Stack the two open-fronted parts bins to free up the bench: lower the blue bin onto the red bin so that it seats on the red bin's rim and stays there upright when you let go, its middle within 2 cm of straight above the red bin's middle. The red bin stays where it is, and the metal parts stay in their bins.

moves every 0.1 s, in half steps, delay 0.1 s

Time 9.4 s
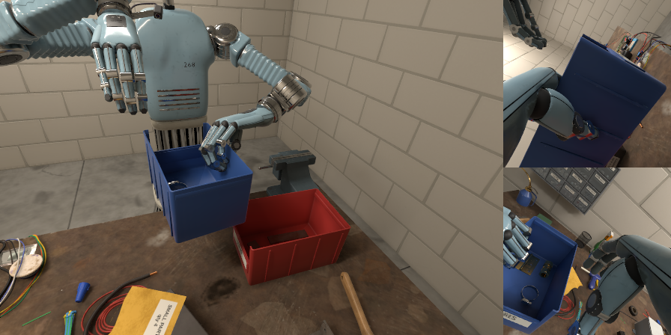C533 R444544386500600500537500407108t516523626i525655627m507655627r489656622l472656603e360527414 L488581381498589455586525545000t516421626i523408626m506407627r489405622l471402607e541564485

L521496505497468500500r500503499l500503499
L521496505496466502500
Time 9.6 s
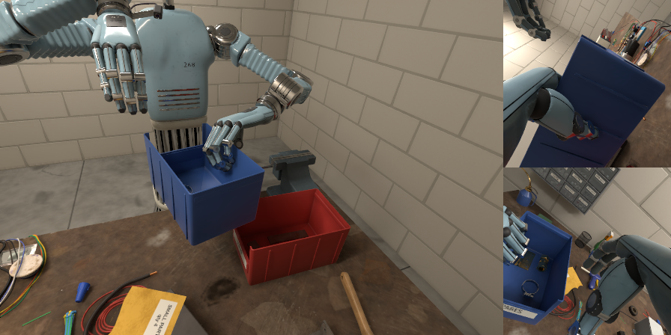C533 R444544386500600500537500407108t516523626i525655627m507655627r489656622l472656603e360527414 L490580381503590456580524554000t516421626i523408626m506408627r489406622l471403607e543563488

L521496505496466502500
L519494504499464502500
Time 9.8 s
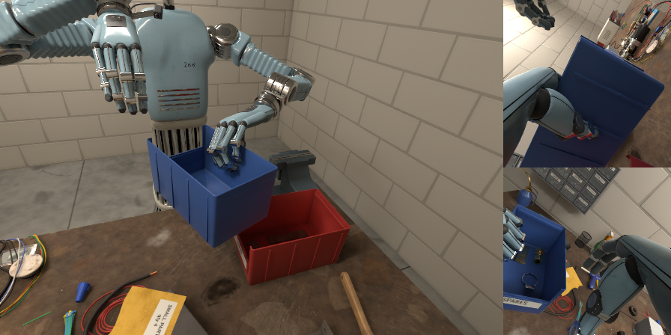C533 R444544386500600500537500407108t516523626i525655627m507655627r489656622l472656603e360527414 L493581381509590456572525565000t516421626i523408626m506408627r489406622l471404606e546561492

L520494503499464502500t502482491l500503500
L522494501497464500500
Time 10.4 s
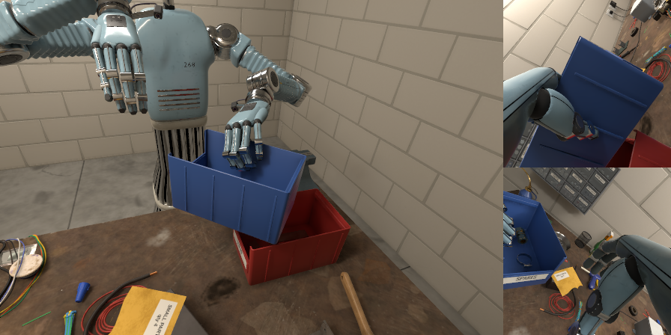C533 R444544386500600500537500407108t516523626i525655627m507655627r489656622l472656603e360527414 L501580382525590464540524588000t517421626i523408626m506408627r489407622l471405606e543569493

L523496502498464499500
L523498502498464499500
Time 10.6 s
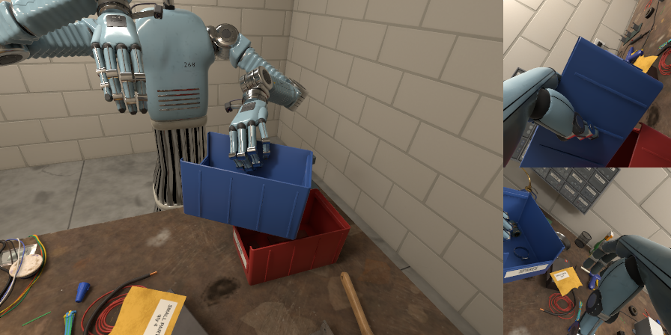C533 R444544386500600500537500407108t516523626i525655627m507655627r489656622l472656603e360527414 L504580382530590468527525593000t517421626i523408626m506408627r489407622l471405607e540572492

L522500501500464497500
L522502501500464497500
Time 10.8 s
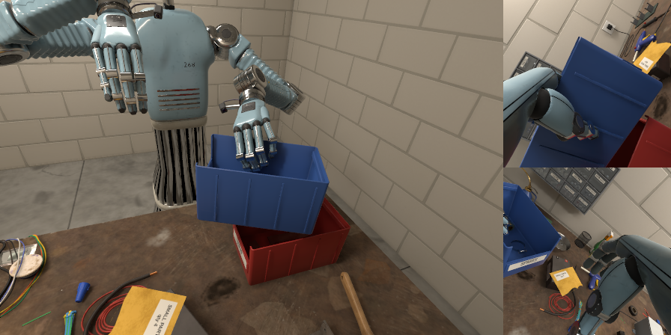C533 R444544386500600500537500407108t516523626i525655627m507655627r489656622l472656603e360527414 L507580383534590472513524596000t517421626i523408626m506408627r489407622l472406607e537575489

L522504501500462497500
L523504502500462497500
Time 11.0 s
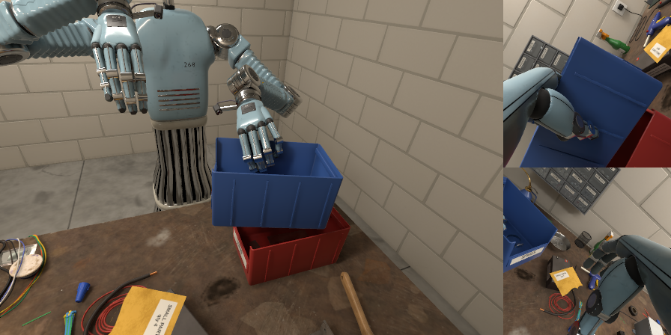C533 R444544386500600500537500407108t516523626i525655627m507655627r489656622l472656603e360527414 L510581383537590478500524597000t517421626i523408626m506408627r489407622l472406607e534577486

L520504503500466497500
L519506501500470497500e480498473
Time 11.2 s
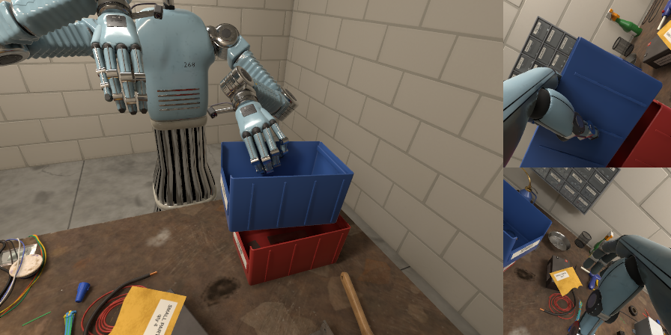C533 R444544386500600500537500407108t516523626i525655627m507655627r489656622l472656603e360527414 L513582383540590484485524596000t517421626i523408626m506408627r489407622l472406607e531578483

L516506502500476497500e485496477
L512502501500480497500e484500481
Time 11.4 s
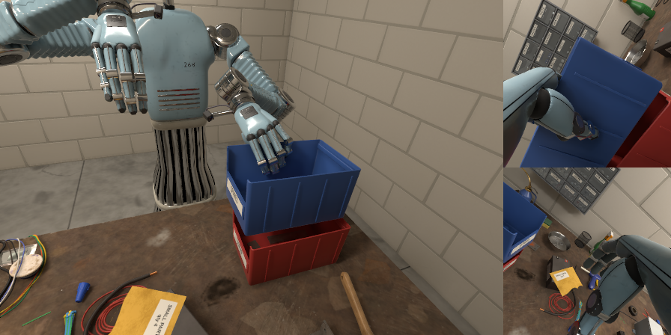C533 R444544386500600500537500407108t516523626i525655627m507655627r489656622l472656603e360527414 L515583383541590489474523594000t517421626i523408626m506408627r489407622l472406607e529578480

L507502500500486497500
L504498501500492497500
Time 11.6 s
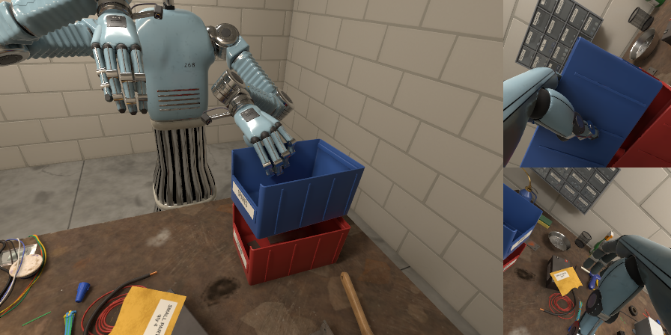C533 R445544386500600500537500407108t516523626i525655627m507655627r489656622l472656603e360527414 L517583383542590493467523592000t517421626i523408626m506408627r489407622l472406607e527578478

L503498502499498494500
hold
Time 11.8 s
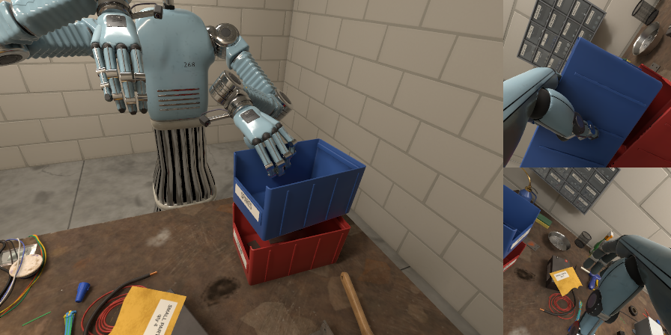C533 R444544386500600500537500407108t516523626i525655627m507655627r489656622l472656603e360527414 L517584383542590495464522590000t517421626i523408626m506408627r489407622l472406607e526578477

L499496502498500496500
hold
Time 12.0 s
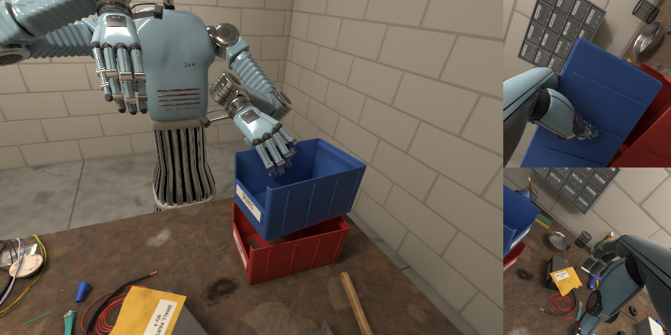C533 R445544386500600500537500407108t516523626i525655627m507655627r489656622l472656603e360527414 L518584383543590495464523591000t517421626i523408626m506408627r489407622l472406607e526578477

L497496500500500497500
L497498500501502496500
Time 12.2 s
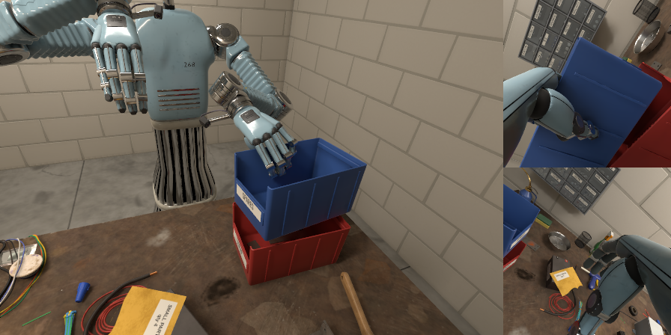C533 R444544386500600500537500407108t516523626i525655627m507655627r489656622l472656603e360527414 L518584383544590495464523590000t517421626i523408626m506408627r489407622l472406607e526578477

L500502500502506497500
L502506497505508496500
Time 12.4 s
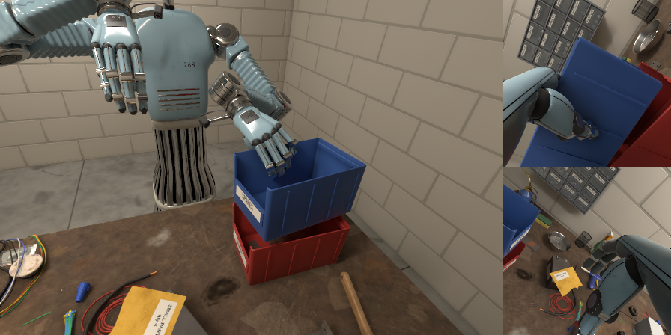C533 R444544386500600500537500407108t516523626i525655627m507655627r489656622l472656603e360527414 L517584383544590495465522591000t517421626i523408626m506408627r489407622l472406607e526578477

L504510495505508496500
L501510496502506497500
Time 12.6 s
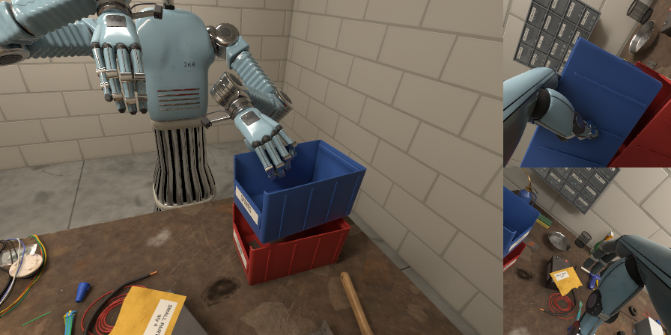C533 R444544386500600500537500407108t516523626i525655627m507655627r489656622l472656603e360527414 L518585383544590496467520592000t517421626i523408626m506408627r489407622l472406607e527578478

L500508500
L499504502
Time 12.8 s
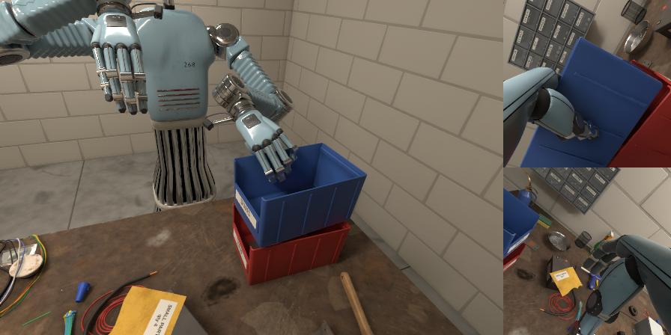C533 R444544386500600500537500407108t516523626i525655627m507655627r489656622l472656603e360527414 L518587382545589497470518594000t517421626i523408626m506408627r489407622l472406607e527578478

L499502502
hold
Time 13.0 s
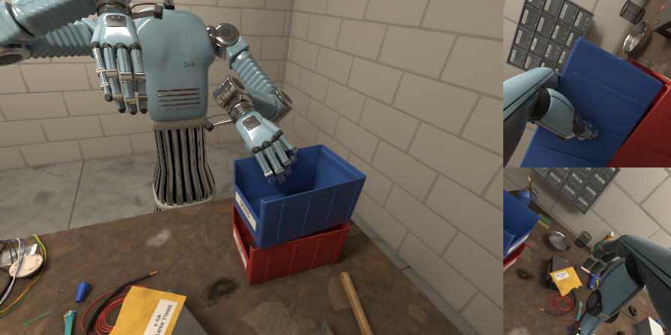C533 R444544386500600500537500407108t516523626i525655627m507655627r489656622l472656603e360527414 L518588382545589497470519594000t517421626i523408626m506408627r489407622l472406607e527578478

Lt501481491m500508496r500501501l501502499
hold
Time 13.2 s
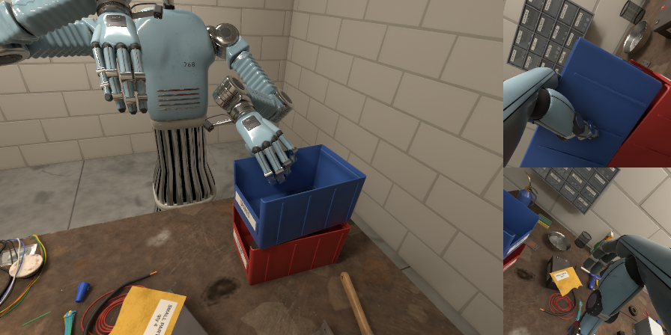C533 R444544386500600500537500407108t516523626i525655627m507655627r489656622l472656603e360527414 L518588382545589496470519594000t517421626i523408626m506408627r489407622l472406607e527578478

hold
L499502502500500500500t500486494i499506498m499506497r500502500l501501499
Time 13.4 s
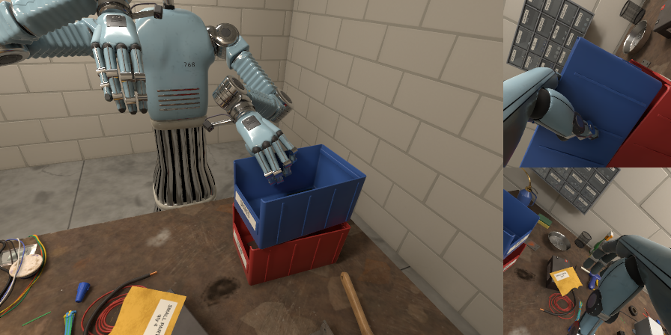C533 R444544386500600500537500407108t516523626i525655627m507655627r489656622l472656603e360527414 L518588382545589497470519594000t517421626i523408626m508408627r489407623l472406606e527578478

Lt500495498i500502499m499502499r500501500l500501500
L500500500t500500501i500499500m500499500r500499500l500499500
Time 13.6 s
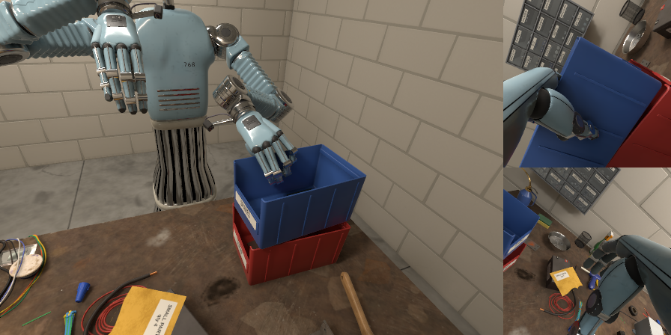C533 R444544386500600500537500407108t516523626i525655627m507655627r489656622l472656603e360527414 L518588382544590497470518594000t517422626i523407626m508408627r489407623l472406606e527578478

Lt500504500i500497500m500497500r500496500l500496500
L499498502t500504499i500495500m500495499r500495499l500496500
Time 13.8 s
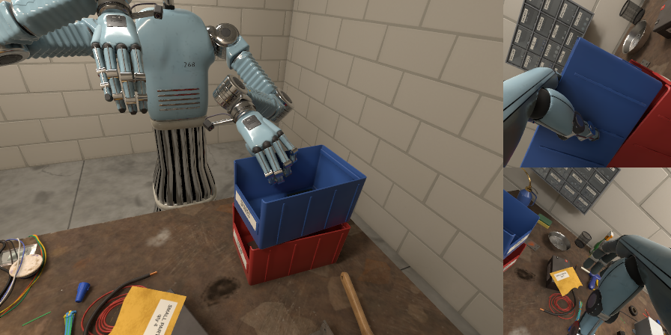C533 R444544386500600500537500407108t516523626i525655627m507655627r489656622l472656603e360527414 L518587382544590497470518594000t517423627i524406626m508407627r489407623l472405607e527578478

L499496502t500514501i501477501m500474500r500481500l500474499
L499486502t500522501i501472501m500473500r500475500l500478501
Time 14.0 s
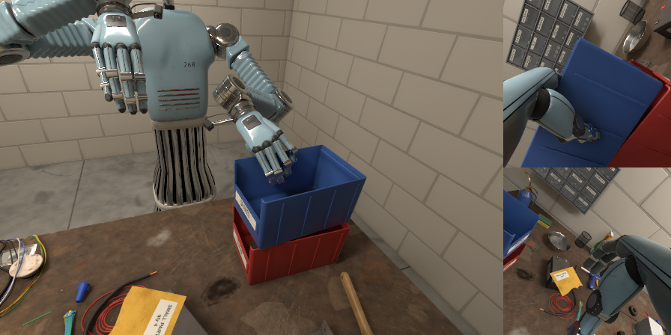C533 R444544386500600500537500407108t516523626i525655627m507655627r489656622l472656603e360527414 L518587382544590497470518594006t517426626i524403626m508403626r489403623l472402607e527578478

L499474502t500516502i500470499m499480501l501486500
L500454500t499510501i500489499m499492500r500488499l501490499
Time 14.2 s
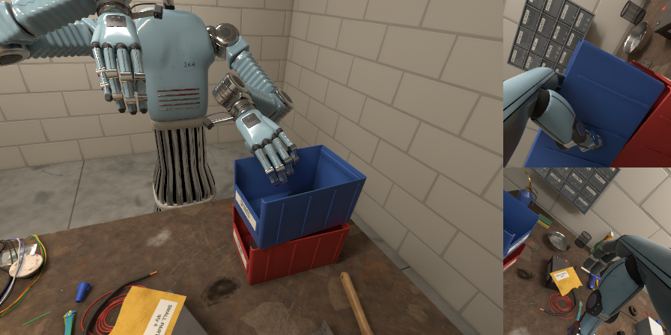C533 R444544386500600500537500407108t516523626i525655627m507655627r489656622l472656603e360527414 L518585382545589497470518594041t517440628i525381628m508382627r489385623l472382607e527578478

L502436501t500501500i500501500
L499420502
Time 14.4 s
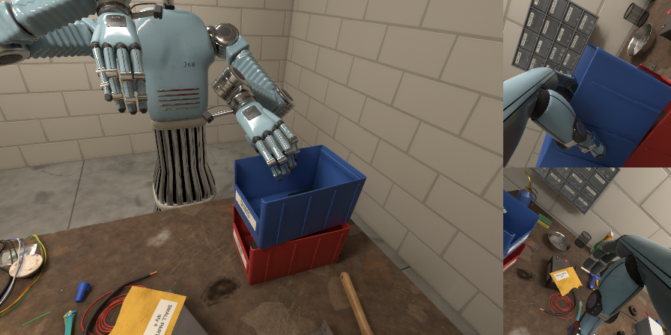C533 R444544386500600500537500407108t516523626i525655627m507655627r489656622l472656603e360527414 L518580382545589496470519594054t516446630i524373627m507378627r489378623l472378607e527576476

L495412506t500498498
L486416519
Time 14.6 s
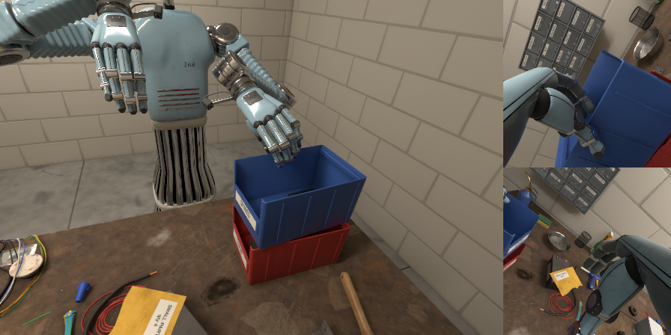C533 R444544386500600500537500407108t516523626i525655627m507655627r489656622l472656603e360527414 L518570382545589496470519594050t516444628i525377627m507378627r489377622l472375606e528572474

L476424532e504460478
L469438542
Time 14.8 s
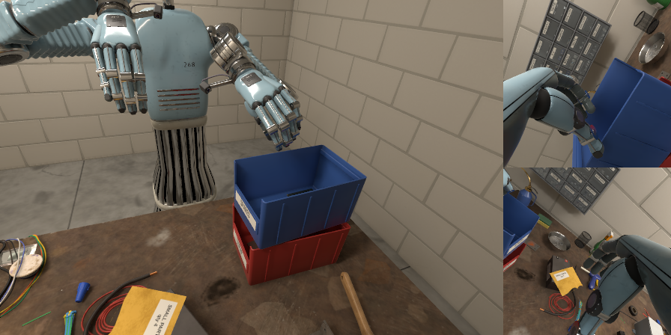C533 R444544386500600500537500407108t516523626i525655627m507655627r489656622l472656603e360527414 L516561385545589496470519594050t516445628i525378627m507378627r489377622l472375606e528568470

L467454545
L472470534
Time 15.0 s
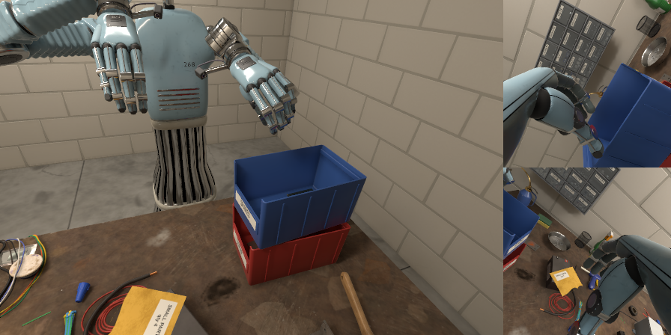C533 R444544386500600500537500407108t516523626i525655627m507655627r489656622l472656603e360527414 L513555390545589496470519594050t516445628i525378627m507378627r489377622l472375606e528564469

L482484521
L492492511
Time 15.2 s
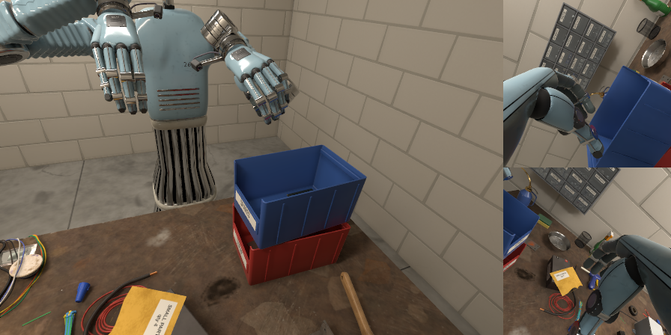C533 R444544386500600500537500407108t516523626i525655627m507655627r489656622l472656603e360527414 L510552393545589496470519594050t516445628i525378627m507378627r489377622l472375606e527562467

hold
hold
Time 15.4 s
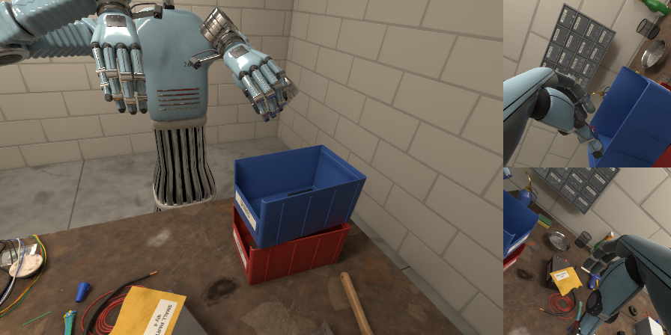C533 R444544386500600500537500407108t516523626i525655627m507655627r489656622l472656603e360527414 L509552394545589496470519594050t516445628i525378627m507378627r489377622l472375606e527562467

hold
hold
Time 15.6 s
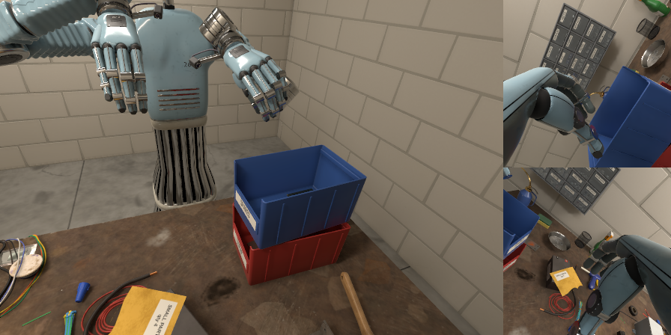C533 R444544386500600500537500407108t516523626i525655627m507655627r489656622l472656603e360527414 L509552394545589496470519594050t516445628i525378627m507378627r489377622l472375606e527562467

hold
hold
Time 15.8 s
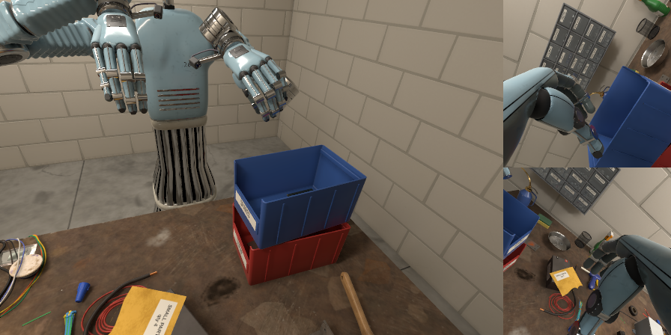C533 R444544386500600500537500407108t516523626i525655627m507655627r489656622l472656603e360527414 L509552394545589497470519594050t516445628i525378627m507378627r489377622l472375606e527562466

hold
hold
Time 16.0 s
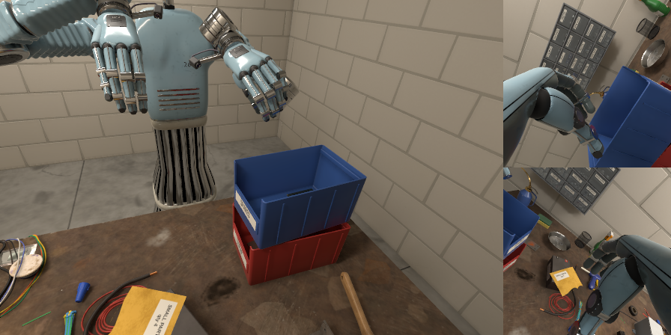C533 R444544386500600500537500407108t516523626i525655627m507655627r489656622l472656603e360527414 L509552394545589497470519594050t516445628i525378627m507378627r489377622l472375606e527562466

hold
hold
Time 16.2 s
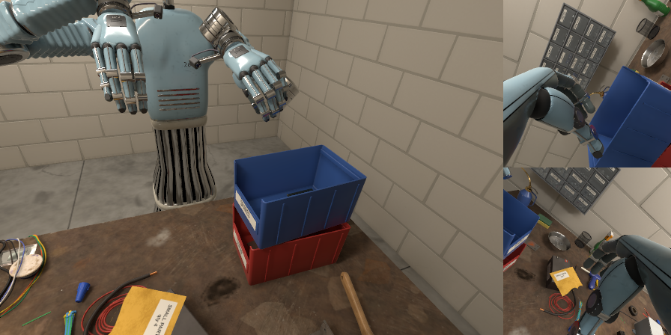C533 R444544386500600500537500407108t516523626i525655627m507655627r489656622l472656603e360527414 L509552394545589497470519594050t516445628i525378627m507378627r489377622l472375606e527562466

done
